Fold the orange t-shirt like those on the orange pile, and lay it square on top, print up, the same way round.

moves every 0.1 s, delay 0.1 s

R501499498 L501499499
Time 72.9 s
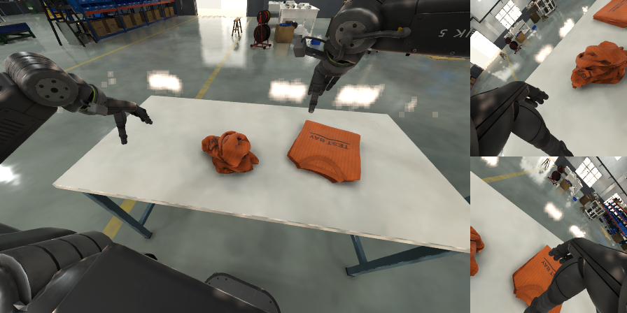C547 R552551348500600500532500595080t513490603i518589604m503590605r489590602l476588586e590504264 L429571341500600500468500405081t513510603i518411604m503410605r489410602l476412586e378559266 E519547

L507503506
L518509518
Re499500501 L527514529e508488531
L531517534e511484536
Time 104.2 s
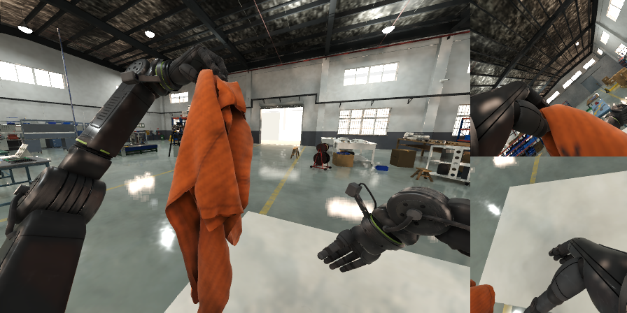C510 R551572327415553504545567559080t513490603i518589604m503590605r489590602l476588586e611540244 L493477330577557473446582519000t514468605i519456606m504458606r490462603l476460592e424531313 E528510

R518479477466534569500e530561466
R534477475461534571500e527561456
R550476472456533572500e522558446
R562478467452530572500e517552437
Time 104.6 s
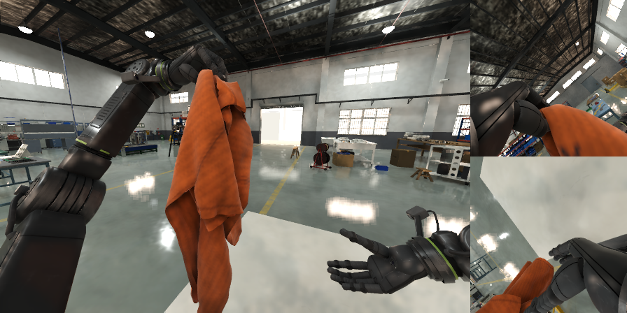C510 R557563321409483538487598513080t513490603i518589604m503590605r489590602l476588586e622560232 L493477330577557473446582519000t514468605i519456606m504458606r490462603l476460592e424531313 E528510

R571481462450527573500e510545432
R574484457449523573500e504533426
R573486452448518572500e498519424
R565486448449513571500e493503424
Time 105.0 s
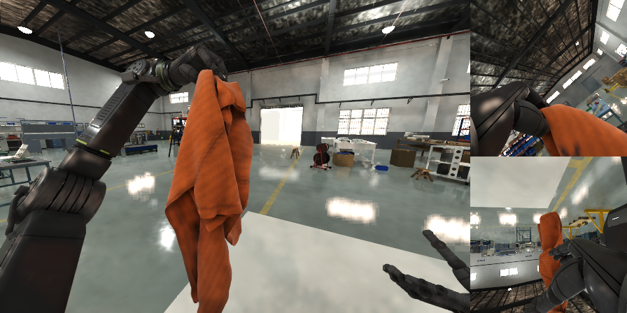C510 R584556309460461583414548481080t513490603i518589604m503590605r490590602l476588586e626576208 L493477330577557473446582519000t514468605i519456606m504458606r490462603l476460592e424531313 E528510

R553483448450508570500e489486428
R538480452451504568500e486469437 L499500499
R520477461452500566500e485458449
R505475471452496564500e484446462 Le501500500
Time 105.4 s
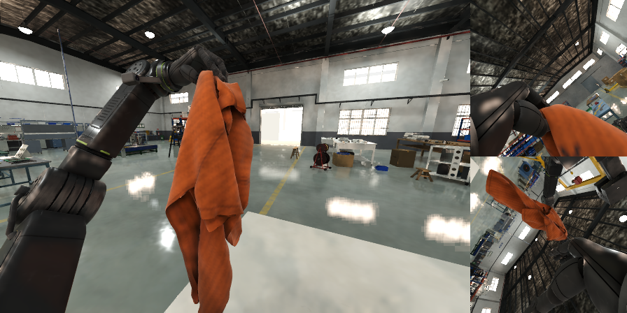C509 R603551293488501599411456489080t513490603i518589604m503590605r490590602l476588586e623572182 L493477330577557473446582519000t514468605i519456606m504458606r490462603l476460592e424531313 E528510

R500472481454494560500e484439477
R501469489457492554500e484434491
R503463495461491548500e485438502
R501459500465490543500e485442510
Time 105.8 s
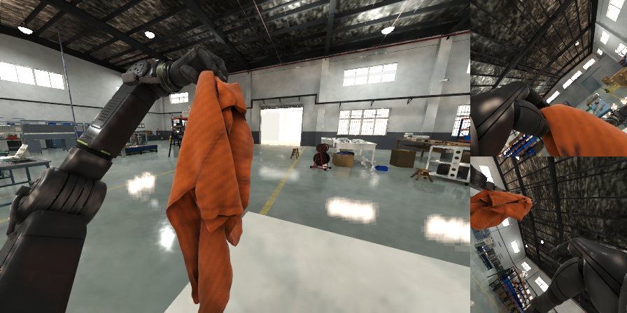C509 R604543286466539585460412525080t513490603i518589604m503590605r490590602l476588586e618552172 L493477331577557473446582519000t514468605i519456606m504458606r490462603l476460592e424531314 E528510

R494457506467490540500e485446518
R485457512468489538500e485449524
R477459517469489537500e485454530
R471462521469488535500e486459534
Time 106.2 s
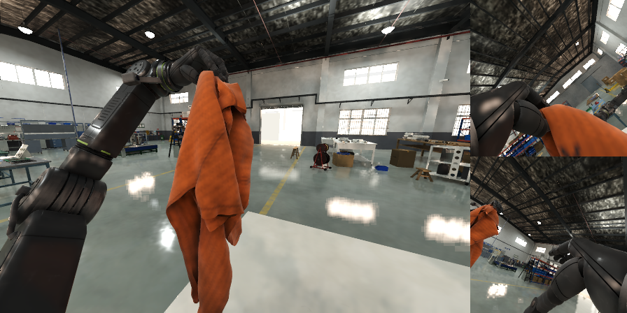C510 R600528288435546560497419559080t513490603i518589604m503590605r490590602l476588586e612531177 L493477331577557473446582519000t514468605i519456606m504458606r490462603l476460592e424531313 E528510

R468466525470488534500e486464536
R465470526471488531500e487469538
R463475527473489529500e487474538
R463480526474489526500e488480537
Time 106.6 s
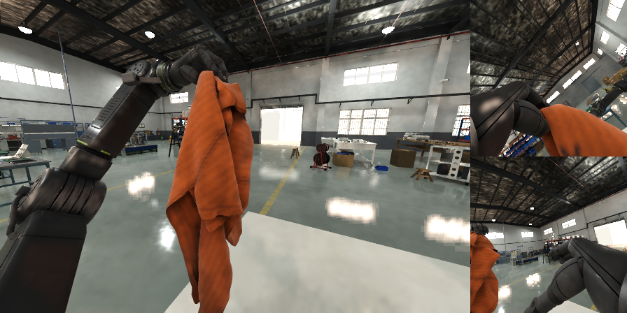C510 R588516296411533533513450585080t513490603i518589604m503590605r490590602l476588586e607517189 L493477330577557473446582519000t514468605i519456606m504458606r490462603l476460592e424531313 E528510

R465484524476490524500e489484535
R467487522478490521500e490488532
R470490519480492518500e491490529
R474493516483493515500e493493525
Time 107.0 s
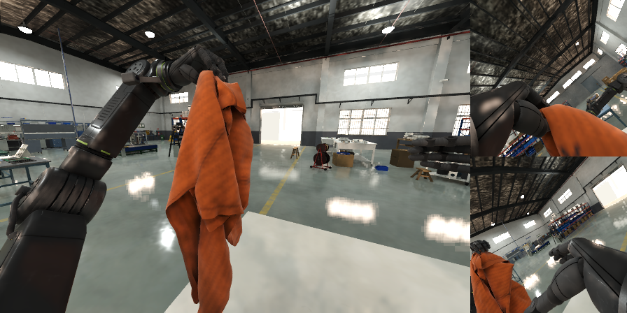C510 R576510304402513513511481598080t513490603i518589604m503590605r490590602l476588586e602511201 L493477330577557473446582519000t514468605i519456606m504458606r490462603l476460592e424531313 E528510

R479495512486494511500e494495520
R485497508490496508500
R490498504494497505500
R496499501497499503500
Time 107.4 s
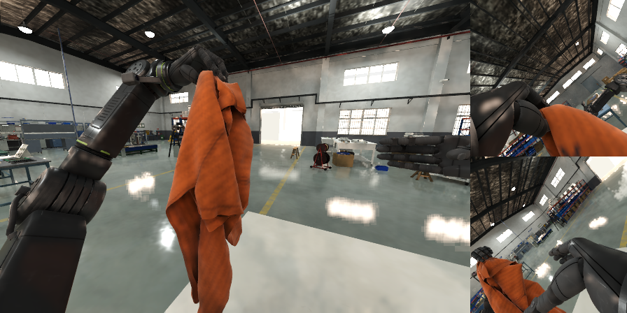C510 R568508309400502505505499600080t513490603i518589604m503590605r490590602l476588586e600508209 L493477330577557473446582519000t514468605i519456606m504458606r490462603l476460592e424531313 E528510

hold
R500499499
hold
hold
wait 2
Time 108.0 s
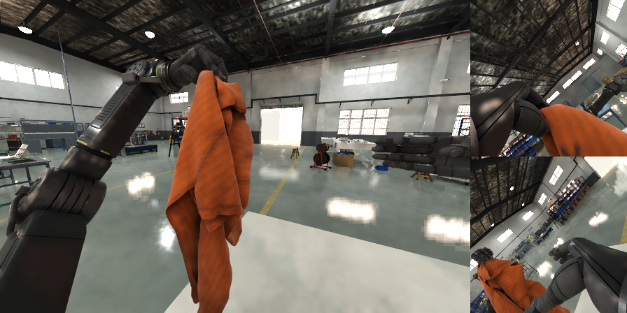C510 R568508309400500505505500600080t513490603i518589604m503590605r490590602l476588586e599508210 L493477330577557473446582519000t514468605i519456606m504458606r490462603l476460592e424531313 E528510

R500499497
R500499496
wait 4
R502501496500501500500
R507505490499503499500e498498491
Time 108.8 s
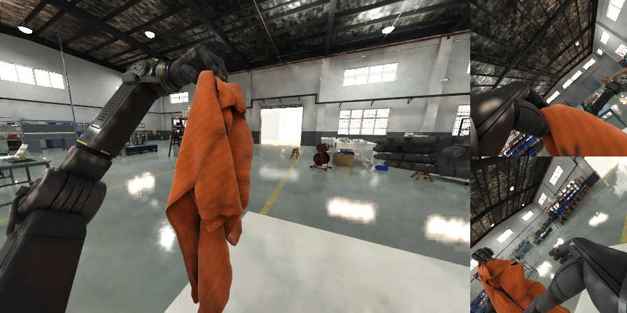C510 R568507309400500505505500600080t513490603i518589604m503590605r490590602l476588586e599508209 L493477330577557473446582519000t514468605i519456606m504458606r490462603l476460592e424531313 E528510

R515511480498507498500e494495478
R524518468497511498500e490493464
R532523456496514499500e487494452
R536526446496516502500e485498445
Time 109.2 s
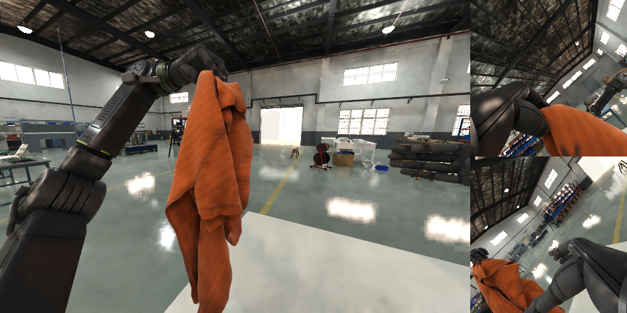C510 R572511303401502512512502599080t513490603i518589604m503590605r490590602l476588586e598507202 L493477330577557473446582519000t514468605i519456606m504458606r490462603l476460592e424531313 E528510

R535527442497516505500e484503443
R529526445498514507500e485507446
R520523453499511507500e488509456
R512517466500508506500e492509469
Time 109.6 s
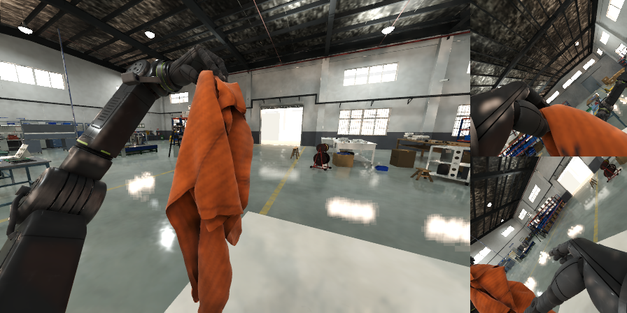C510 R585520286405498531531507595080t513490603i518589604m503590605r490590602l476588586e592507182 L493477330577557473446582519000t514468605i519456606m504458606r490462603l476460592e424531313 E528510

R505510480
hold
hold
R500500499
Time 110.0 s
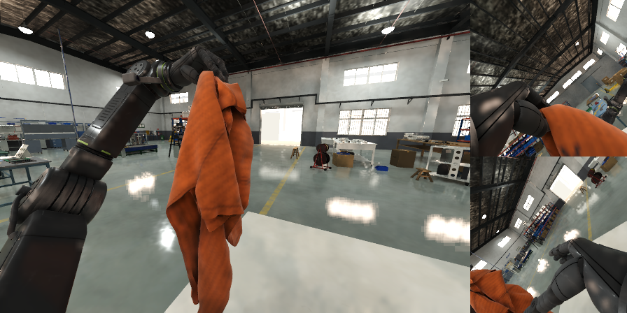C509 R588525278408492538538509592080t513490603i518589604m503590605r490590602l476588586e590510173 L493477331577557473446582519000t514468605i519456606m504458606r490462603l476460592e424531314 E528510

hold
hold
hold
hold
hold
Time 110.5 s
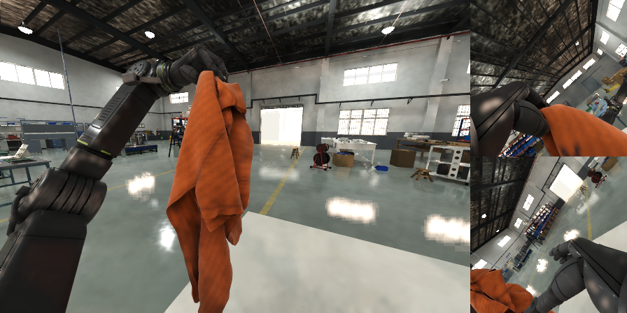C510 R588525277408493538537509592080t513490603i518589604m503590605r490590602l476588586e590510173 L493477331577557473446582519000t514468605i519456606m504458606r490462603l476460592e424531313 E528510

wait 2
R499500500
R497503503502499499500e505500506
R493508510504497498500e510500513
R489515517508496496500e517502522
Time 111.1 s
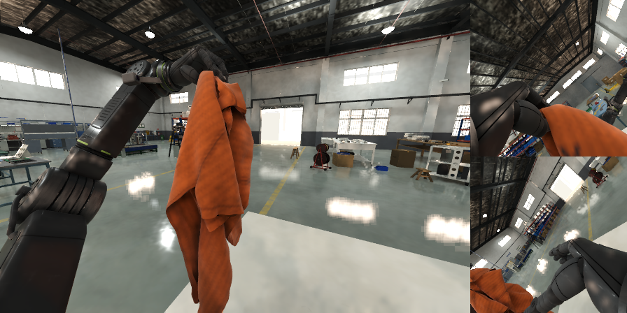C509 R588526278407493537537508593080t513490603i518589604m503590605r490590602l476588586e591510174 L493477331577557473446582519000t514468605i519456606m504458606r490462603l476460592e424531314 E528510

R485522524511495494500e524505531
R482528529514496493500e530509538
R480533532517497493500e534515543
R480538533519501494500e537522546
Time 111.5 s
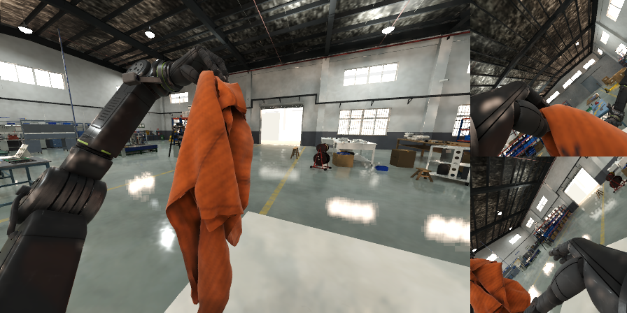C510 R582534287405495531531492595080t513490603i518589604m503590605r490590602l476588586e598511183 L493477331577557473446582519000t514468605i519456606m504458606r490462603l476460592e424531313 E528510

R482542532520505494500e538530546
R485544530519510494500
R490545527517514494500e534542538
R494545523514518494500e530546532
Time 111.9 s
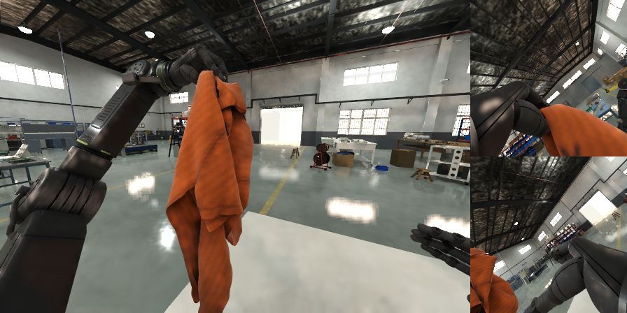C510 R576548299407494535535468588080t513490603i518589604m503590605r490590602l476588586e611520199 L493477330577557473446582519000t514468605i519456606m504458606r490462603l476460592e424531313 E528510

R498545520511520493500e526547525
R501542516507520493500e521544519
R503538512504519493500e516539513
R504532508502516493500e512532508
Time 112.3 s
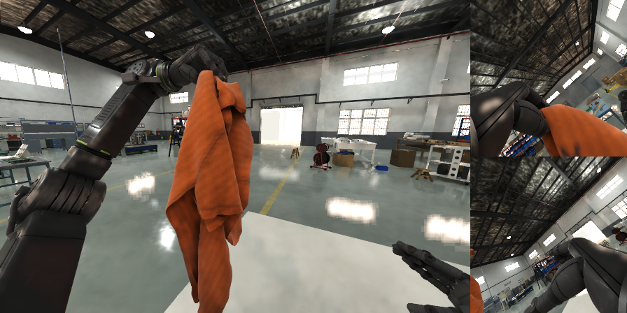C510 R575564307416495555550454573080t513490603i518589604m503590605r490590602l476588586e620536209 L493477330577557473446582519000t514468605i519456606m504458606r490462603l476460592e424531313 E528510

R504525505500512494500e508524505
R503515502500508496500e505515502
hold
R500502499
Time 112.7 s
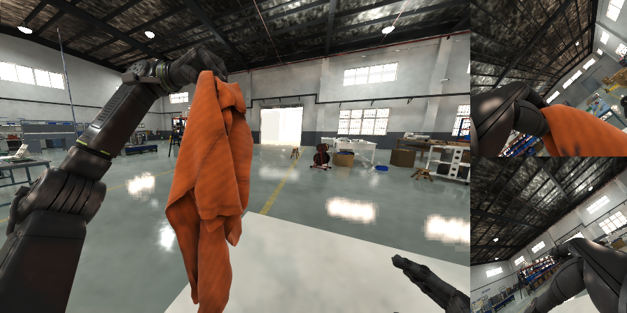C510 R577572310425500566557450565080t513490603i518589604m503590605r490590602l476588586e624546211 L493477330577557473446582519000t514468605i519456606m504458606r490462603l476460592e424531313 E528510

hold
hold
R500499499
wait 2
R519487492499503499500t500503501i500499500m500499500r500498500l500499501
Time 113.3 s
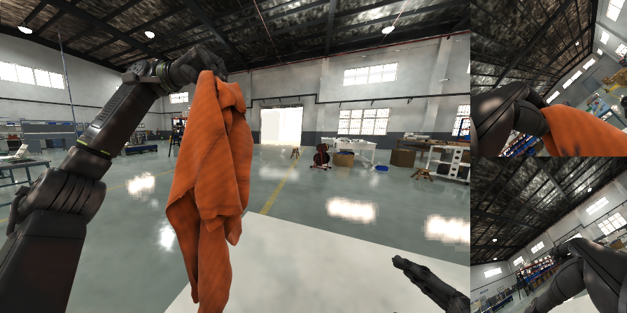C510 R577573310425500566557450565080t513490603i518589604m503590605r490590602l476588586e624546211 L493477330577557473446582519000t514468605i519456606m504458606r490462603l476460592e424531313 E528510

R538476485498506499500t500509502i500495501m500497500r500496500l500498501
R551468478498508500500t500501500i500498501m500499500r500497500l500498501
R553467475498509502500t500510502i500492502m500495500r500497500l500497501
R553469473498509505500t500499500i500498500m500498500l500501500
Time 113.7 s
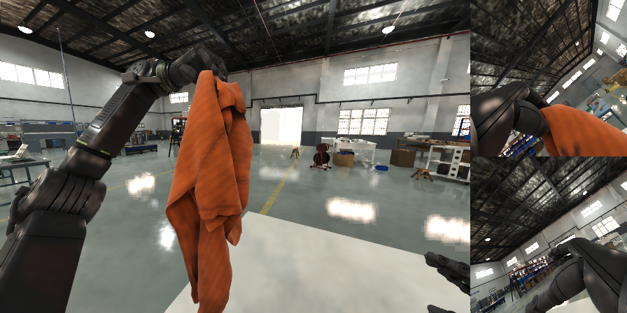C510 R590565305430502571561451562080t513494604i518586605m503588605r490586602l476586587e624547198 L493477330577557473446582519000t514468605i519456606m504458606r490462603l476460592e424531313 E528510

R553472472498509508500t500504501i500498500m500499500r500497500l500498501
R555480475499509511500t500511501i500496501m500498501
R557489479499510514500t500502499i500498500m500495500r500496500l500499501
R558500486498510517500t500504500i500496500m500497500l500497502
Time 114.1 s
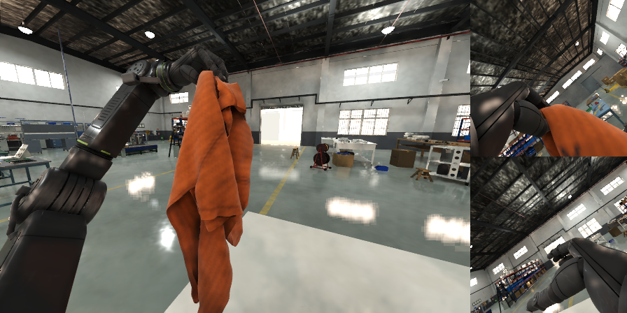C510 R610556297438497578572459556067t513503606i518580606m503585606r490583602l476584588e622564178 L493477331577557473446582519000t514468605i519456606m504458606r490462603l476460592e424531314 E528510

R556508493498508519500t500494499i500502499l500502499
R548515503499504520500t500497500i500501500r500498500l500498501
R538518512499500521500t500507500i500498500m500497500r500496500l500495502e509448519
R522517521499494520500t500499500i500499500m500498500r500498500l500498501e511431537
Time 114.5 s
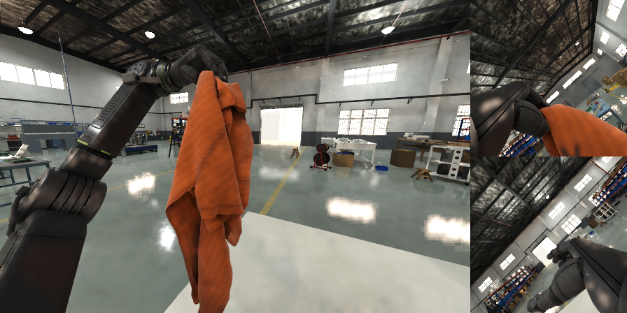C509 R629559296446486583584479550069t513499605i518580606m503582605r490580602l477582589e620573175 L493477331577557473446582519000t514468605i519456606m504458606r490462603l476460592e424531314 E528510

R507514529499490519500t500501499i500497499m500495500r500496500l500496502e509434551
R489508537500485516500t500499499i500498500m500495500
R478504542500483514500i500497500r500496500l500496501
R467497544500480512500t500503500i500496500m500496500r500497500
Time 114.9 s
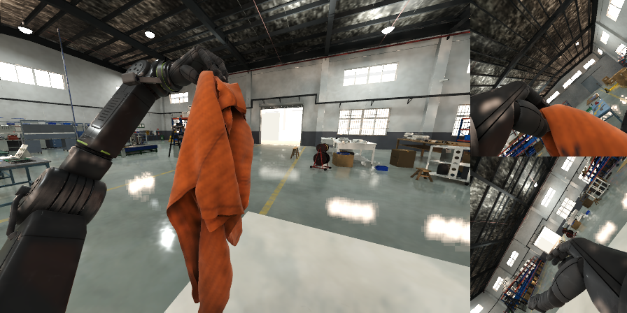C510 R631563306440474576579498561062t513502605i518577606m503577605r490576602l477577591e624551189 L493477330577557473446582519000t514468605i519456606m504458606r490462603l476460592e424531313 E528510

R461492543501479509500t500507500m500498500r500496500l500497501
R454486541501478506500t501520499i500490500m500495500l500498500
R449482539501478504500t500502500i500497500r500496500l500497500
R446479536501478502500t500502500i500497500r500498500
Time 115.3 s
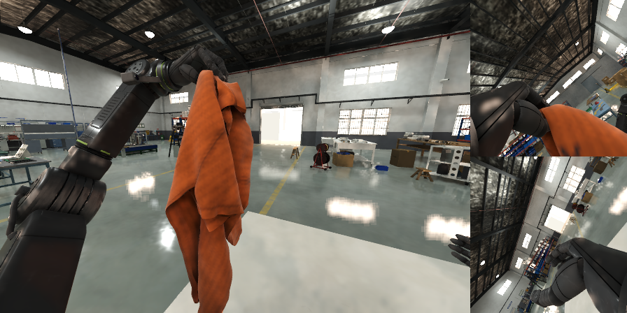C510 R617560321426466558560504580044t513514605i518569606m504572605r490572602l477573592e623543210 L493477330577557473446582519000t514468605i519456606m504458606r490462603l476460592e424531313 E528510

R445477532501479501500t499496500i500499500m500496500r500497500l500497500
R444475527501479499500
R443473522502479498500t500501500i500498500r500498500l500497500
R443473518502480496500t500503500r500497500e483489532
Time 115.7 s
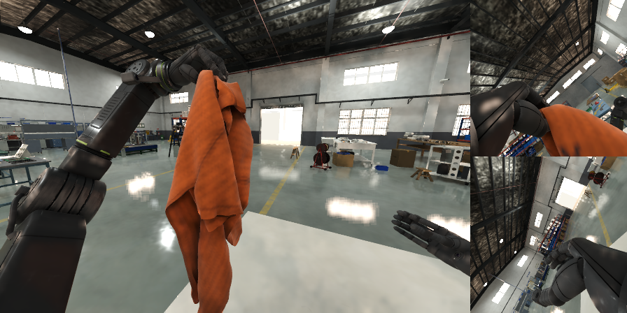C510 R597552331414465536537504593044t512511605i518568606m504568605r490569602l477570592e618538225 L493477330577557473446582519000t514468605i519456606m504458606r490462603l476460592e424531313 E528510

R443473515502481495500t501511498i500494499m500497499r500496500l500497500e485493528
R443473511502481494500t500503500i500497500m500496500e485495526
R442473508502481494500t501510498i500494499m500496499l500498500e489502523
R440473504502480493500t500497500i500500501m500498500e495512521
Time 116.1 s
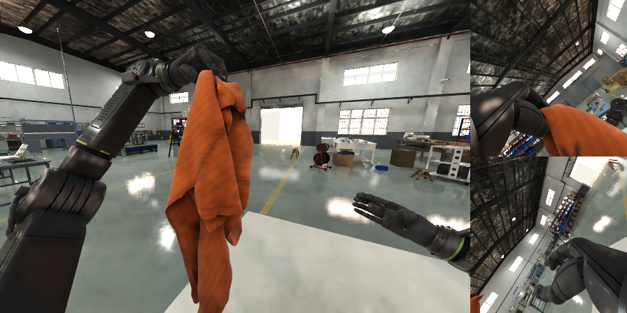C510 R576542336406470513514500599033t513518604i517563605m504565605r490565602l477567592e612534236 L493477330577557473446582519000t514468605i519456606m504458606r490462603l476460592e424531313 E528510

R439474501502481492500t500496500i500501500e501526521
R451478498502485492500t499494501e503528517
R472486497e502520511
Re501509505
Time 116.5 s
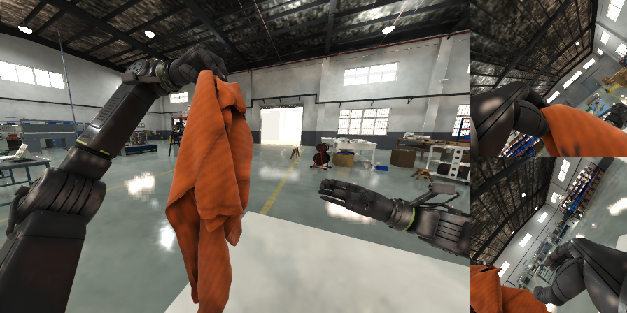C510 R556534336403478491492498600036t513515604i518564605m504563605r490565602l477566592e612540242 L493477330577557473446582519000t514468605i519456606m504458606r490462603l476460592e424531313 E528510

hold
R501499497500500500500
hold
hold
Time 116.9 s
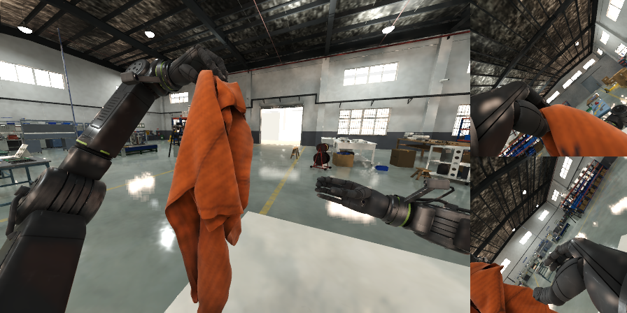C510 R555533336403479490491498600036t513515604i518564605m504563605r490565602l477566592e612542243 L493477330577557473446582519000t514468605i519456606m504458606r490462603l476460592e424531313 E528510

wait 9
R500499498
R500498495501500498500
R501496491501502496500e499487492
R504494486501504494500e499477485
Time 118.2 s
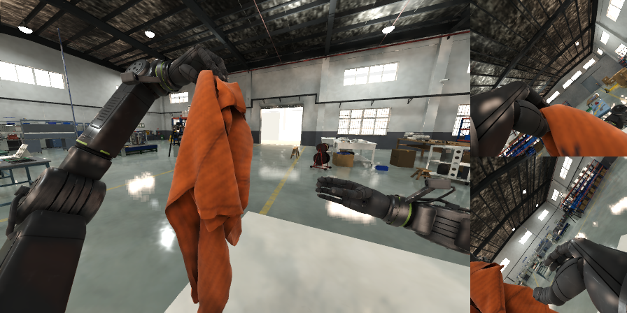C510 R555533335402480490491498600036t513515604i518564605m504563605r490565602l477566592e612542243 L493477330577557473446582519000t514468605i519456606m504458606r490462603l476460592e424531313 E528510

R508492481501506492500e498469476
R514490476502508491500e497464468
R521489471502511491500e495461460
R529488467502515492500e493460451
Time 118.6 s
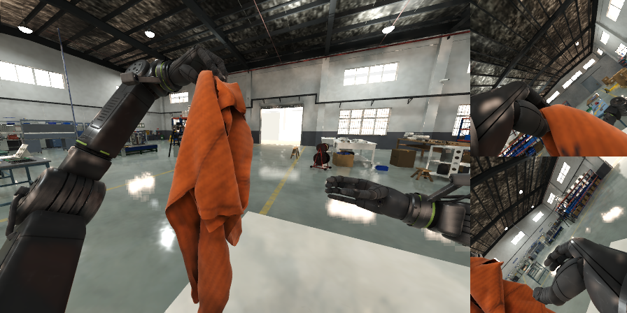C510 R558531329401490498499496600036t512515604i518564605m504563605r490565602l477566592e612532235 L493477330577557473446582519000t514468605i519456606m504458606r490462603l476460592e424531313 E528510

R537488462502518494500e491463444
R543487458502520496500e489468439
R548487454503522498500e487474435
R549489451503523501500e486482435
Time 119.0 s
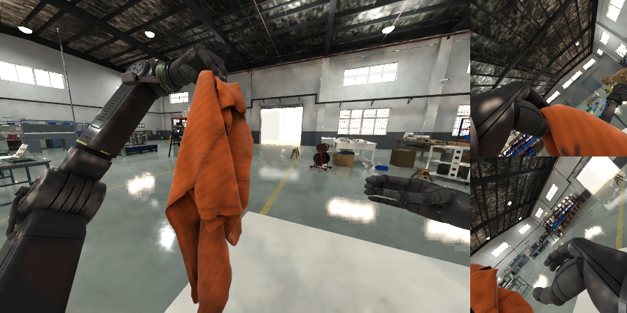C510 R571527317402496521521494598036t512515604i518564605m504563605r490565602l477566592e609519215 L493477330577557473446582519000t514468605i519456606m504458606r490462603l476460592e424531313 E528510

R547491449504522504500e486490436
R542494450504520507500e488497441
R536497454504518508500e489502448
R529500460504516509500e491506456
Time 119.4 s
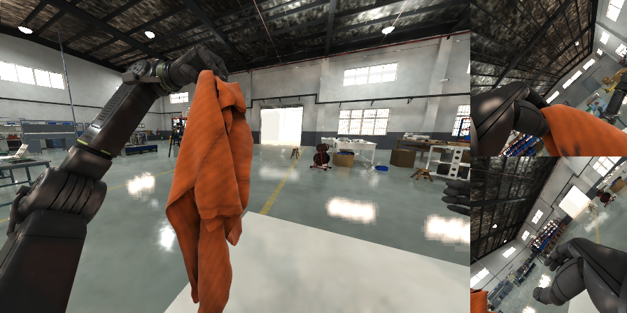C510 R588524301412489546547492588036t512515604i518564605m504563605r490565602l477566592e605515192 L493477330577557473446582519000t514468605i519456606m504458606r490462603l476460592e424531313 E528510

R522502467503512508500e493508465
R515502475503509507500e495508474
R509501483
R504501491501503502500
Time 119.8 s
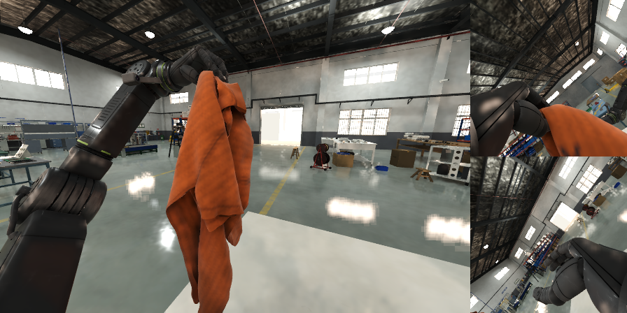C510 R596525291421479558560494580036t512515604i518564605m504563605r490565602l477566592e602517178 L493477331577557473446582519000t514468605i519456606m504458606r490462603l476460592e424531314 E528510

hold
hold
hold
hold
R499501499504502502500
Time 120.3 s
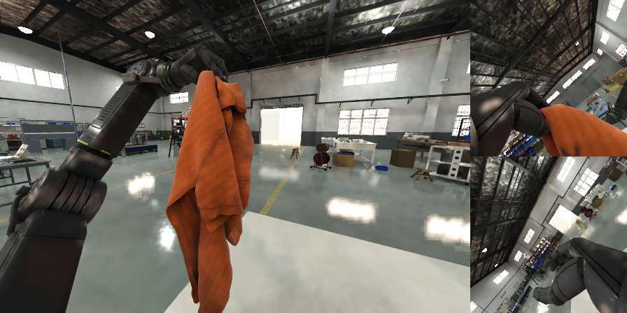C510 R597525290422478559562494579036t512515604i518564605m504563605r490565602l477566592e602518176 L493477331577557473446582519000t514468605i519456606m504458606r490462603l476460592e424531313 E528510

R498503499506504503500
R498503498506503503500
hold
hold
